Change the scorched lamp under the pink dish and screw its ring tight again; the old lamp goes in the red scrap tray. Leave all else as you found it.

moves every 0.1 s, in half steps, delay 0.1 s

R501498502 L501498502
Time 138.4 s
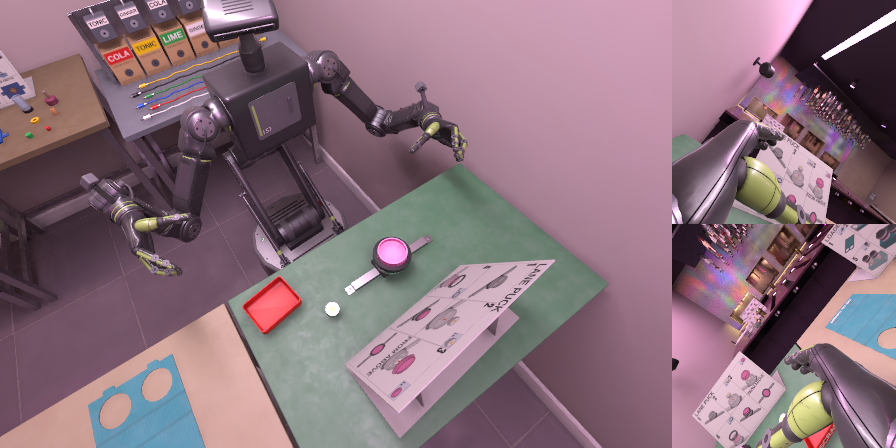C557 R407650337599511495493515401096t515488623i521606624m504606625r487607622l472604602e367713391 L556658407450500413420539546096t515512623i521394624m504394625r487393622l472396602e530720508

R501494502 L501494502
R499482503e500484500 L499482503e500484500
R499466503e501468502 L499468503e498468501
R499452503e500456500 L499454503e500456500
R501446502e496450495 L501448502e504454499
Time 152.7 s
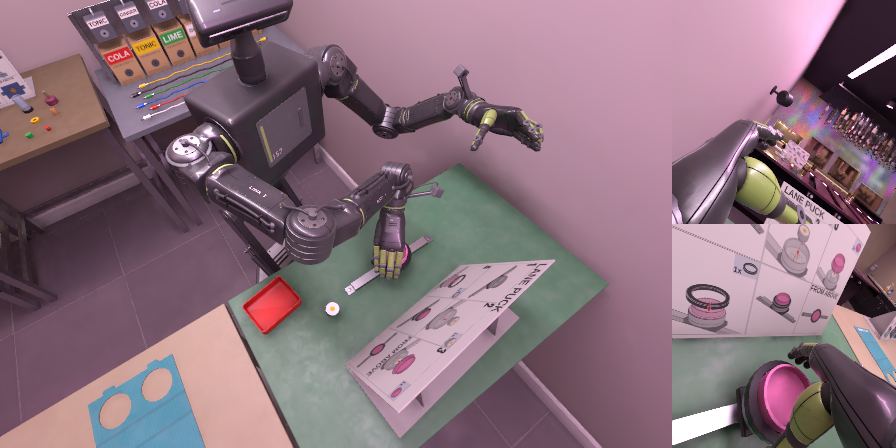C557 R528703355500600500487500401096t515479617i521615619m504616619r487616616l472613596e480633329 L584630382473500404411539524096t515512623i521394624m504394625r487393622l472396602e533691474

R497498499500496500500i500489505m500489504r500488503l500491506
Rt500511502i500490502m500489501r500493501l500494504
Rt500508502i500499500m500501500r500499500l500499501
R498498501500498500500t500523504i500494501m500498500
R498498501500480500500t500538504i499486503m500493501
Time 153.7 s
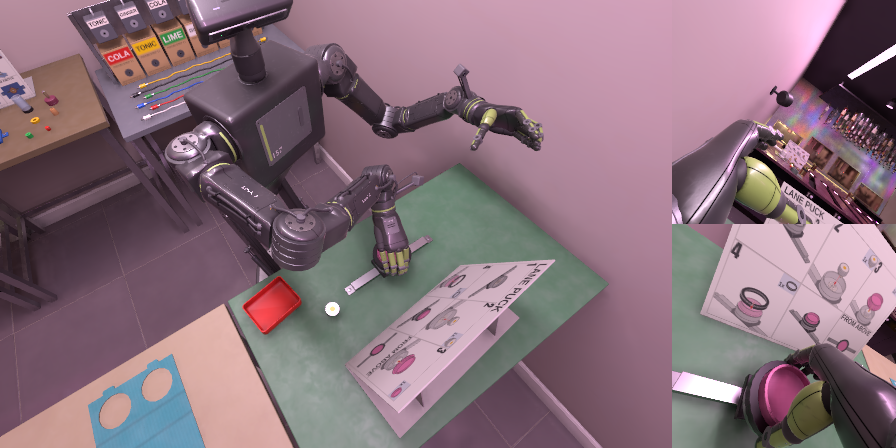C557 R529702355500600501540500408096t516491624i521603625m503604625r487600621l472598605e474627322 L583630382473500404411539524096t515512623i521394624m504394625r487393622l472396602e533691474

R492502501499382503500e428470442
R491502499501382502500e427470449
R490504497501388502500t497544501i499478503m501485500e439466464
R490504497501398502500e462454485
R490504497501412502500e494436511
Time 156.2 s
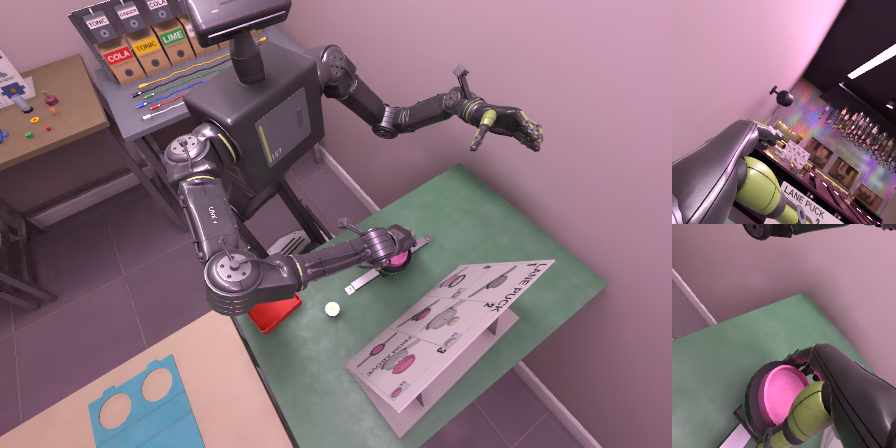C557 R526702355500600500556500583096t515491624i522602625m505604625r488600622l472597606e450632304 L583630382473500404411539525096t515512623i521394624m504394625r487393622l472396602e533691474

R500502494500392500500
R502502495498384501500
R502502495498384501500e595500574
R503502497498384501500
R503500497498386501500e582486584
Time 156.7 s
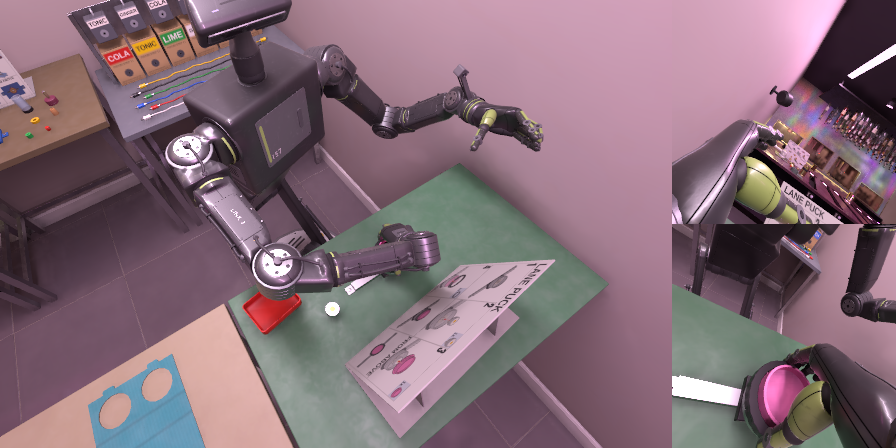C557 R526702354500600500463500593096t515491624i522602625m505604625r488600622l472597606e468641317 L583630382473500404411539524096t515512623i521394624m504394625r487393622l472396602e533691474

R504500499499400503500t498543501i496479504r501495501
R504500499498422501500
R501500502500454500500
R501500502500482500500
hold
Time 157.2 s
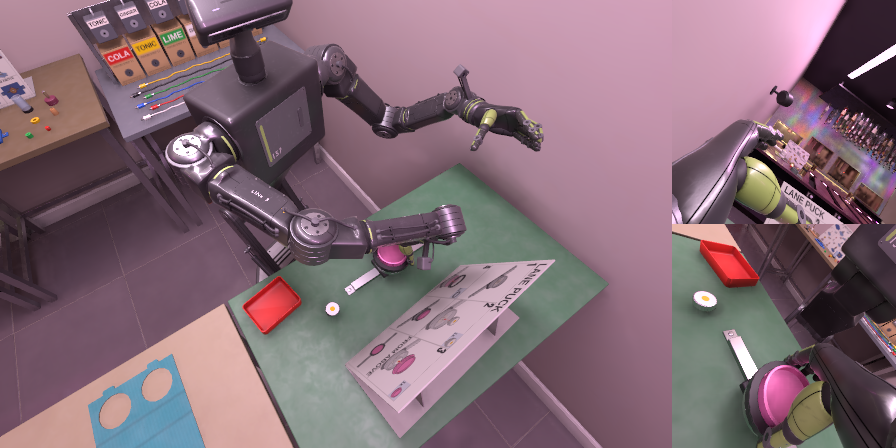C557 R527702353500600500409500541096t515491624i522604625m504604625r488600622l472597606e481639332 L584630382473500404411539524096t515512623i521394624m504394625r487393622l472396602e533691474

R499502503
Rt499534502i498482503m501486500r501496501
Rt499513503i499493502m500495501r500499500
Rt500499500i500501500m500501500r500501500l500501500
R498500501t500498499i500503499m500503499r500503500l500503499
R497500499499504498500t500496499i500505498m500505498l500504498
R496500500499528498500t499489494i499511494m500509495r500512495l501510494
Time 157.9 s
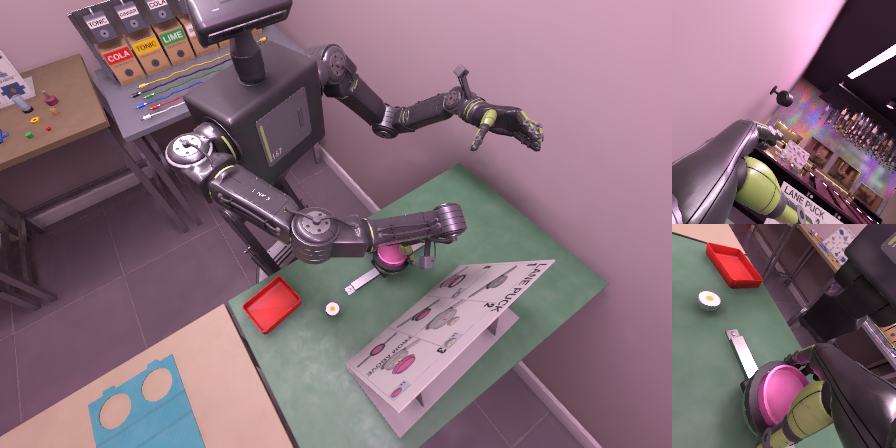C557 R527702353499600500408499538096t516489623i522606624m504606625r487602622l472598606e482639332 L584630382473500404411539524096t515512623i521394624m504394625r487393622l472396602e533691474

R494500502499556498500i499512493r500511495l500515490
R493500503502584499500t500495497i499511493m500504498l500511493e458510448
R493498503501604497500i500504497l500504497e438510430
R493496503499614498500r500501500e418510422
R493496505502616499500i500501499e413504426
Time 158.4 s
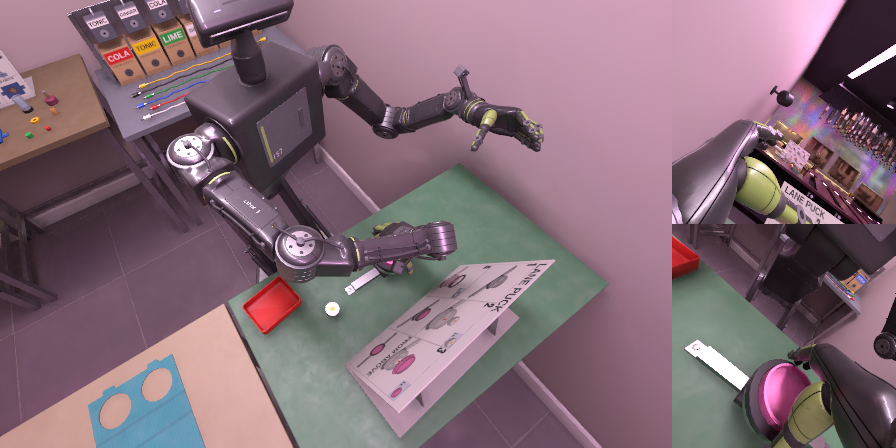C557 R526703354500600499445501583096t515479618i521616620m504615621r487614617l472613596e472641321 L584630382473500404411539524096t515512623i521394624m504394625r487393622l472396602e533691474

R495498504502616499500e410498434
R498500505501614497500
R498498507501598497500e437468460
R498496505501580497500
R499496503501572497500
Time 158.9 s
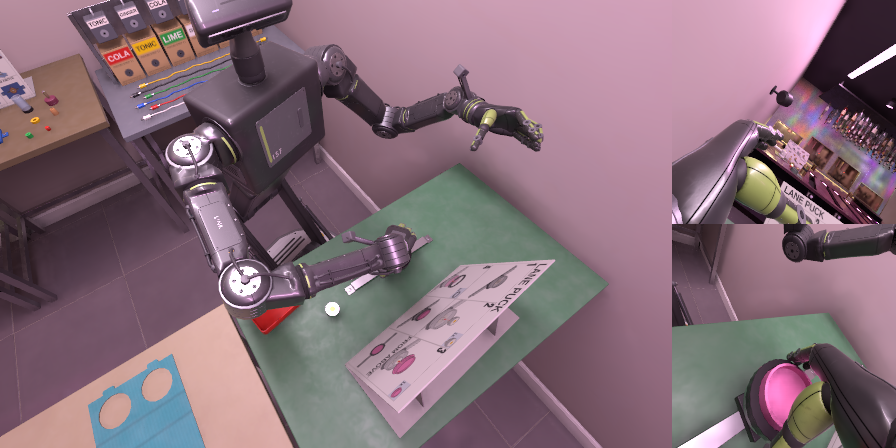C557 R526703355499600499544501590096t515479619i521613621m504615621r487615617l472612596e451638305 L583630382473500404411539525096t515512623i521394624m504394625r487393622l472396602e533691474

R499498503501566497500
R499498503500560500500e499448498
R499498503500556500500
R499498503500554500500
R499500503500560500500
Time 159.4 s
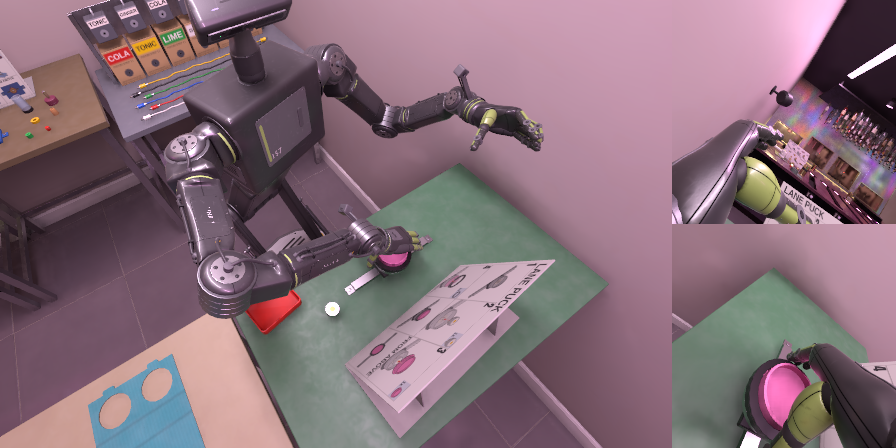C557 R526702355499600500587501549096t515479619i521613621m504615621r487615617l472612596e448626303 L583630382473500404411539524096t515512623i521394624m504394625r487393622l472396602e533691474

R501498502499570498500
R503498501499578498500e521536511
R504498500499588498500
R504498500499602498500e561534536
R504496500499612498500
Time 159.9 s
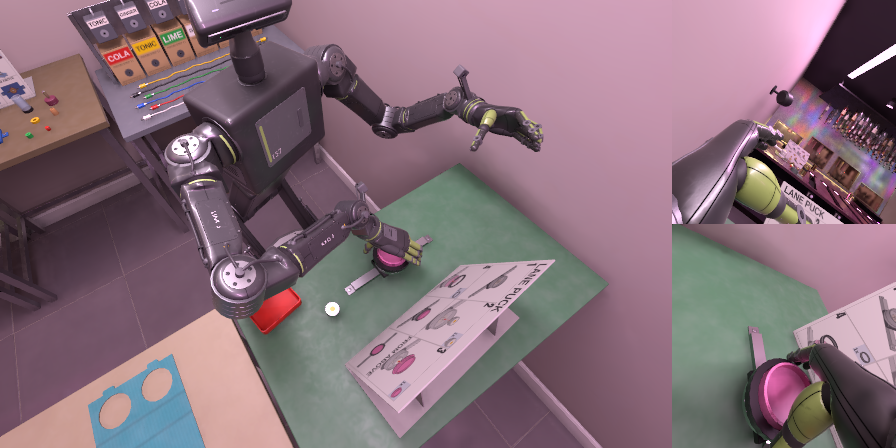C557 R527703356500600500599501483096t515479619i521613621m504615621r487615617l472612596e452635305 L583630382473500404411539524096t515512623i521394624m504394625r487393622l472396602e533691474

R504496499498616501500e582536562
R503498497498618501500
R500500496498616501500e572520571
R497500497498606501500e565478563
R496496495498588501500e552458551
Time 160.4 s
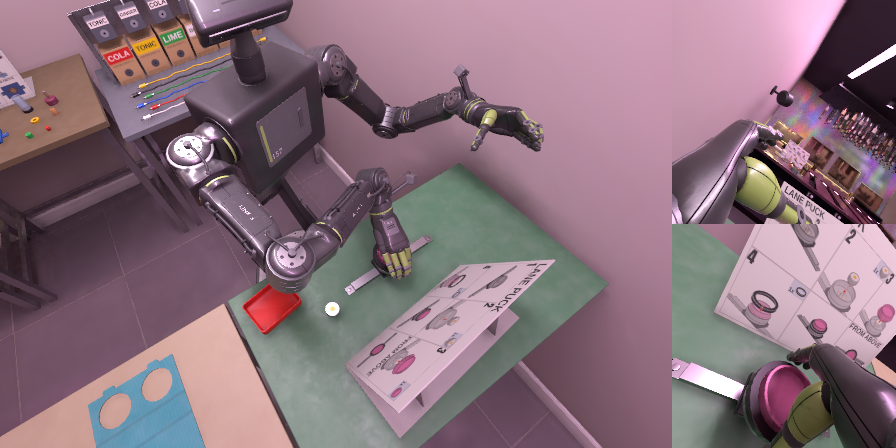C557 R529703355501600501532501405096t515479619i521613621m504615621r487615617l472612596e472643321 L584630382473500404411539524096t515512623i521394624m504394625r487393622l472396602e533691474

R496496495499558503500e533468534
R497496497501526502500
hold
hold
hold
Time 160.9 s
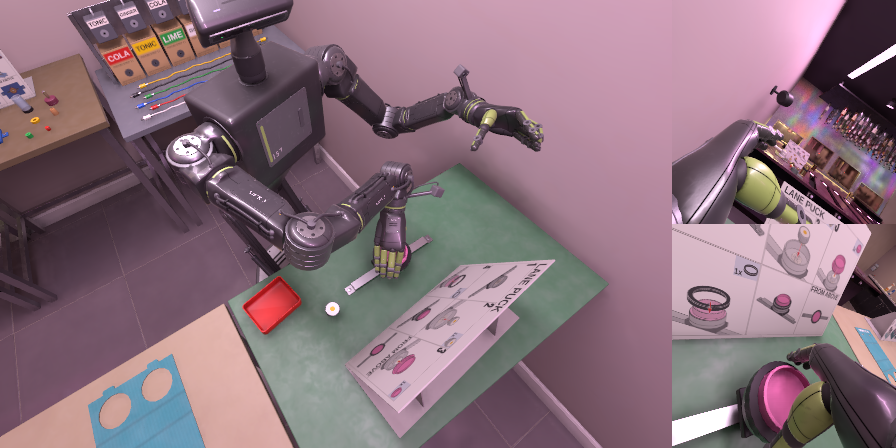C557 R529702354500600500487500401096t515479619i521613621m504615621r487615617l472612596e479637328 L584630382473500404411539524096t515512623i521394624m504394625r487393622l472396602e533691474

Rt500512505i500489504m500488504r500488504l500490507
R496500501500498500500
Rt500511504m500489503r500490503l500489507
R496498501500492500500t500497499i501500500m500492501r500492501l500496502
R497500503500468500500t499501500i500498501m500497501l500496502
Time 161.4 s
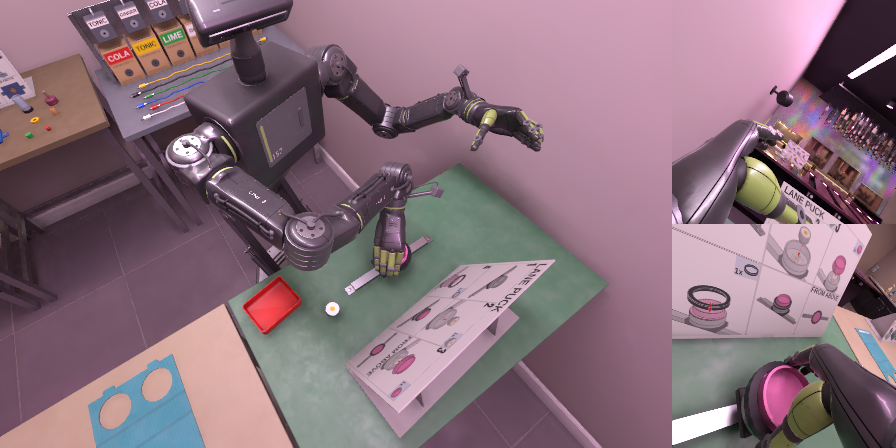C557 R528702354500600500488500401096t516487622i521604625m504604625r487604621l472603603e479637328 L584630382473500404411539524096t515512623i521394624m504394625r487393622l472396602e533691474

R498500505500440500500t499517503i500490503m500495501e481478473
R496498506502414499500t500533504i500483504m500491501r500499500
R496500506503394501500t500536503i500480504m500489501r500494501e450462444
R493500505501386502500t500535503i500478504m500482500r501492501l500501500
R491500504501384502500t500541504i500473502r501493501l500496502e429464439
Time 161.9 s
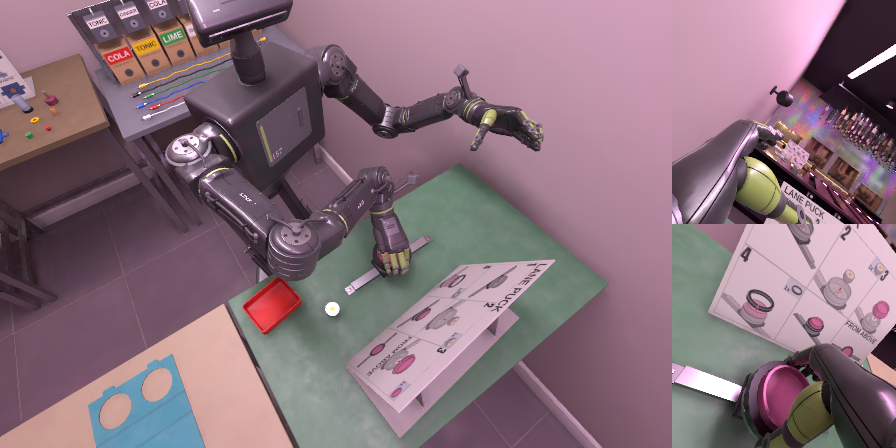C557 R528702355500600500548500412096t516490623i521603625m504602625r487599621l472596606e472631319 L583630382473500404411539524096t515512623i521394624m504394625r487393622l472396602e533691474

R491502504503384501500e425468445
R488502502503386501500t499543503i499476501e425468452
R486502501502398499500e443468469
R486504501500408500500e470456488
R487504499502422499500e494448507
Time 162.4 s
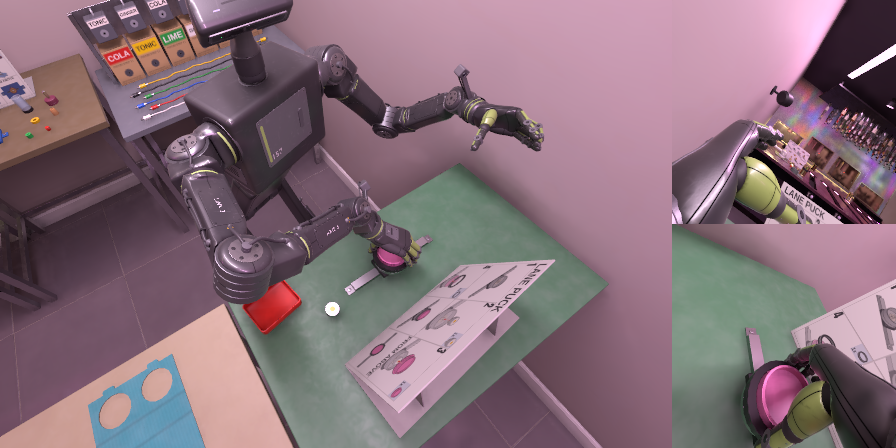C557 R528702356499600500600501498096t516489623i521601625m503602625r487598622l472592608e454620307 L584630382473500404411539524096t515512623i521394624m504394625r487393622l472396602e533691474

R490504497502446499500t499541503i500474502m502481500
R490502495502464499500
R492502495502472499500e513472516
R492504495502474499500e503502501
R492502495502472499500e486538480
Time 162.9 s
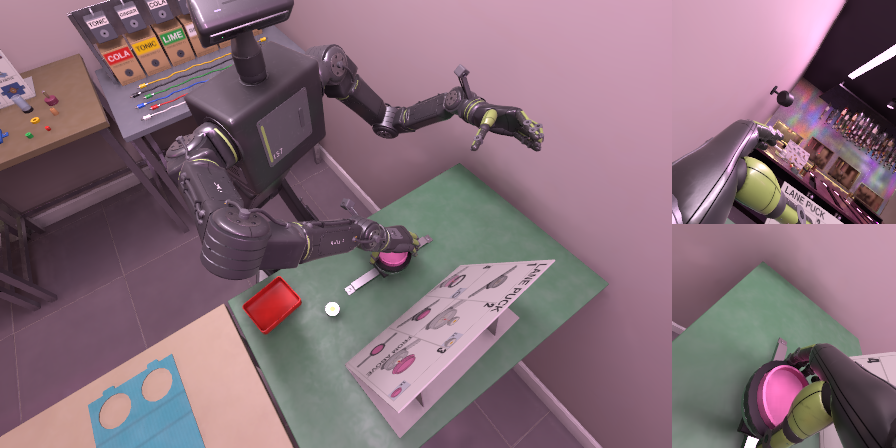C557 R527702356499600499588501547096t515489623i522601625m504602625r487598621l472592608e456607311 L584630383473500404411539524096t515512623i521394624m504394625r487393622l472396602e533691474

R492502497502472499500e474568467
R492502497502472499500
R492502497503460501500e477596475
R492502497503442501500e482620481 Le502502499
R492502497503428501500e495624498
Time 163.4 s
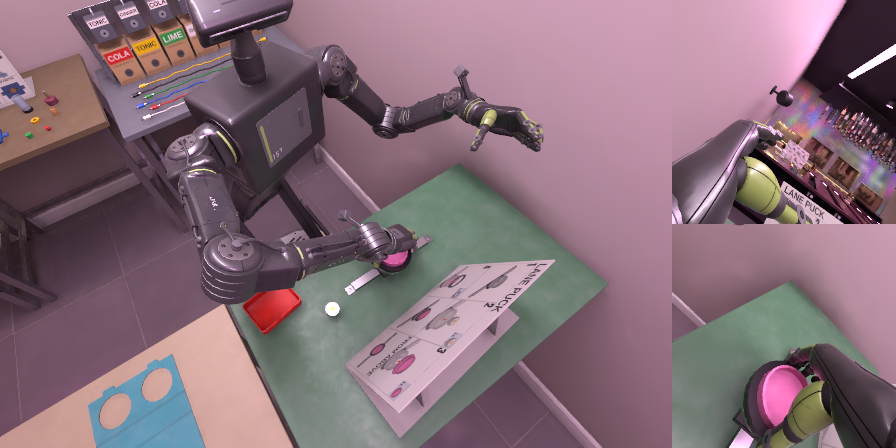C557 R527702356500600499570501571096t515489623i522601625m504602625r487598621l472592608e451622305 L584630382473500404411539524096t515512623i521394624m504394625r487393622l472396602e533691474

R493502494503414501500
R493502492503398503500t501542503i498476502m500482500
R495502491503388503500
R496502491501384504500
R498502490501384502500e590498577
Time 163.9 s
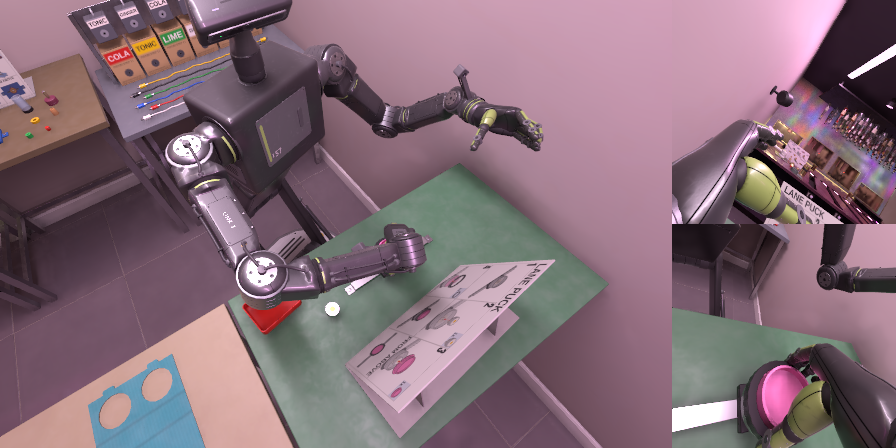C557 R526702355500600499492501600096t516489623i521601625m504602625r487598622l472592608e461641312 L583630382473500404411539524096t515512623i521394624m504394625r487393622l472396602e533691474

R498500490501386502500e587482580
R501500491500396504500e572484579
R502500493500414504500
R502498493499442503500
R500500494499474503500
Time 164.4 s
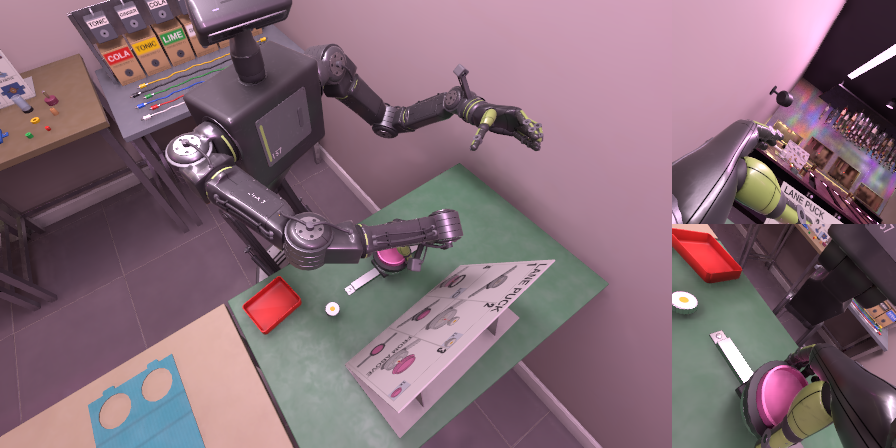C557 R526702354501600500413501549096t516489623i521601625m503602625r487598621l472592608e480638329 L583630382473500404411539524096t515512623i521394624m504394625r487393622l472396602e533691474

Rt499541503i498475502m502482500r502493501
R500500496499500503500
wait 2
Rt499520504i499487502m501491501r501497500
Rt500499500i500499500m500499500r500499500
Rt500498499i500502500m500502500r500502500l500502499
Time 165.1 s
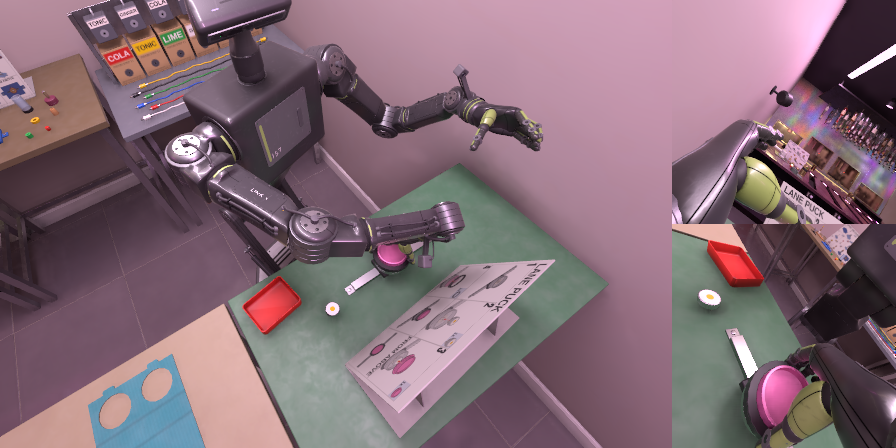C557 R526702354501600500407501537096t516489623i520601625m504602625r487598621l472592608e481638332 L583630382473500404411539524096t515512623i521394624m504394625r487393622l472396602e533691474

R499498496499508503500t500495497i500500501m500503500r500503500l500504498
R496498500501532502500t500491495i500509497m500511496r501514496l500512494
R494498502500560500500i500512494m500511495r501516495l500519489
R493498503500588500500t499497498i500512493m500507496r500511496l500514491
R491498504500606500500t500500499i500503498m500501500r500503499
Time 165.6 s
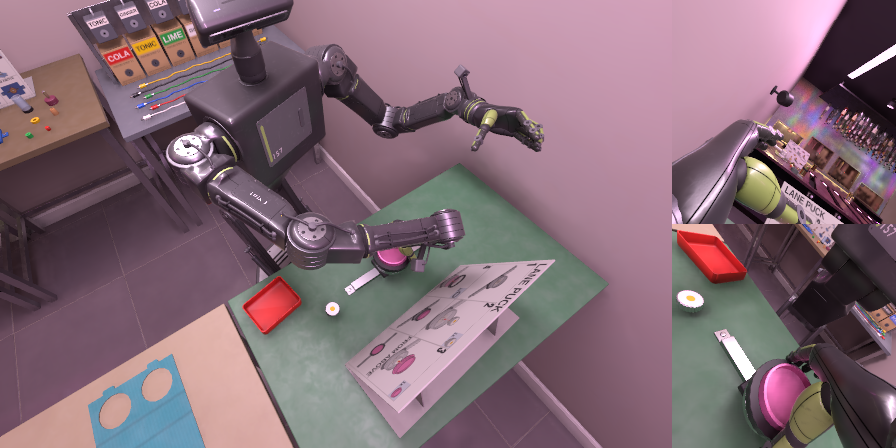C557 R527702353500600500418501558096t516480619i521612621m504614621r487613618l472605602e479640328 L584630382473500404411539524096t515512623i521394624m504394625r487393622l472396602e533691474

R491498504502614499500i500498501r500499500e421510423
R493498505502618499500l499503498e413502426
R496496506502618499500t499500501e410496434
R496498506502614499500l499502498
R496496506502598499500e440466461
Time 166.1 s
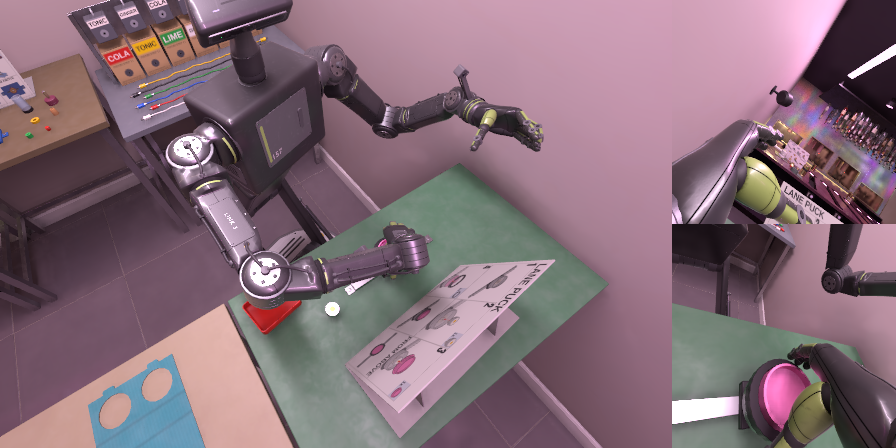C557 R526703354500600499509501600096t515480618i521614620m504615621r487615617l472612597e458641309 L583630382473500404411539525096t515512623i521394624m504394625r487393622l472396602e533691474

R498496505502580499500m500499500
R499498503499572498500
R499498503499566498500
R499498503502558499500e503452501
R499498503502556499500
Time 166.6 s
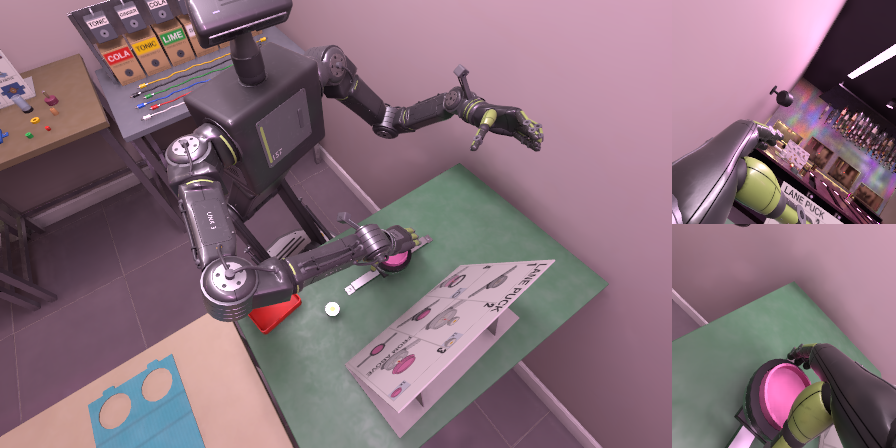C557 R526702355500600499576501565096t515480619i521614620m504614621r487615617l472612596e447631303 L583630382473500404411539524096t515512623i521394624m504394625r487393622l472396602e533691474

R499498503500554500500
R499498503500560500500
R501498502499572498500
R503498501499578498500
R504498500499590498500e540536521
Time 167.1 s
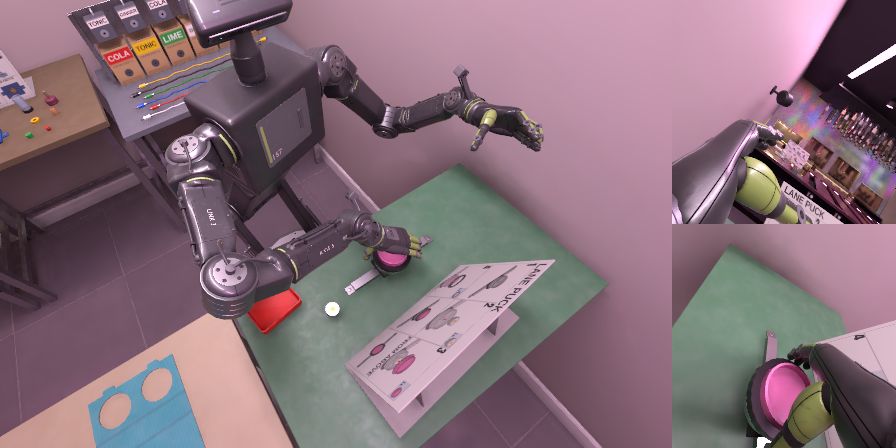C557 R526702356499600500599501514096t515480619i521614620m504614621r487615617l472612596e448630303 L583630382473500404411539524096t515512623i521394624m504394625r487393622l472396602e533691474

R506498498499604498500
R506496500499614498500e579536553
R504498499498616501500
R501498497498616501500e579534570
R499500496498616501500e572512569
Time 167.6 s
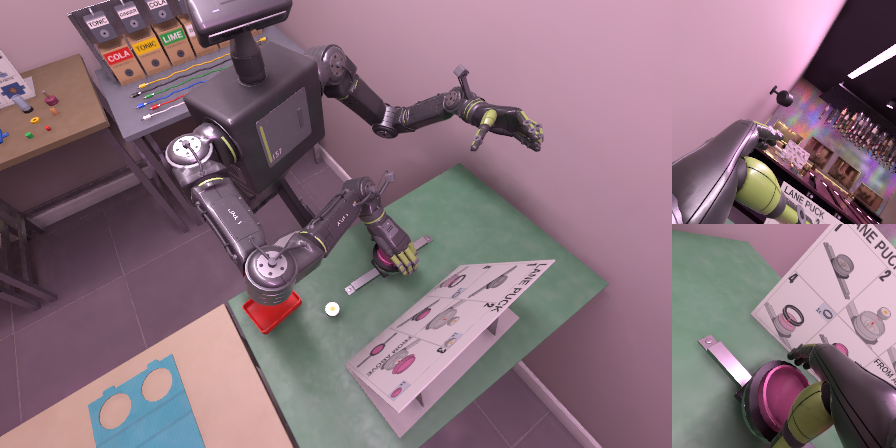C557 R528702355501600501575500434096t515480619i521614620m504614621r487615617l472612596e464641314 L583630382473500404411539524096t515512623i521394624m504394625r487393622l472396602e533691474

R498498494498604501500e566478565
R496496495499586503500e549460550
R497496497499556503500e529470531
R497498499500524500500
hold
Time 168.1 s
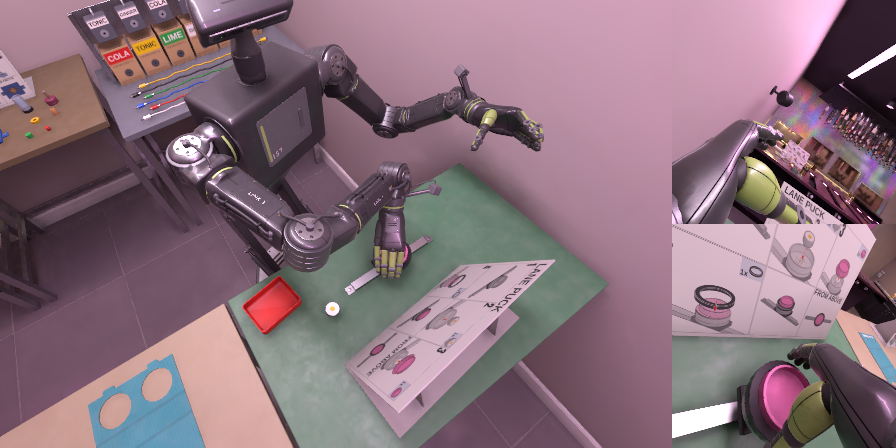C557 R529702355500600500489500401096t515480619i521614620m504614621r487615617l472612596e479637328 L584630382473500404411539524096t515512623i521394624m504394625r487393622l472396602e533691474

hold
Rt500501500i500498501m500498501l500498502
R497498499500498500500t500512505i500487506m500487504r500489505l500489508e503490503
R498498501500496500500e503486503
Rt500510504i500488503m500490502r500490503l501490506e503482503
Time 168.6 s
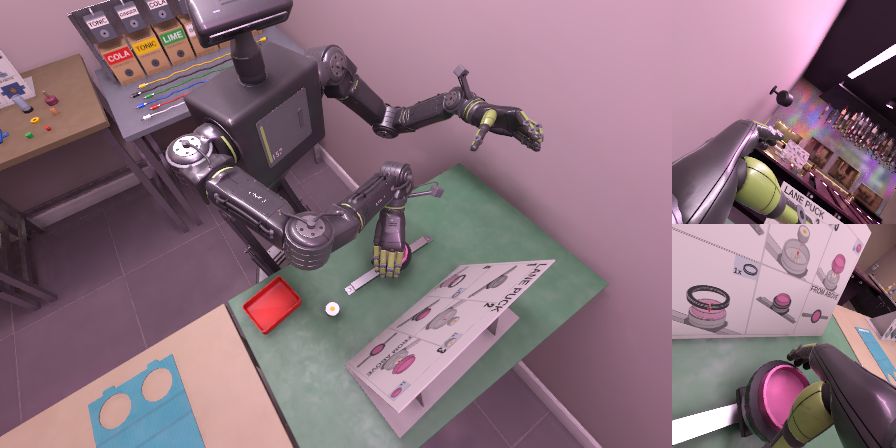C557 R528702354500600500487500401096t515483620i521610622m504610623r487612618l472608600e479636328 L583630382473500404411539525096t515512623i521394624m504394625r487393622l472396602e533691474

R496498500500494500500t500495498i500497501m500498501r500493501l501497502
R496498501500470500500t501509501i500497501m501494501l500499501e494482490
R497498503500440500500t500525503i500490503m501491501
R495498504500414500500t500536503i500482504m501487501
R495498504501396502500i500481503
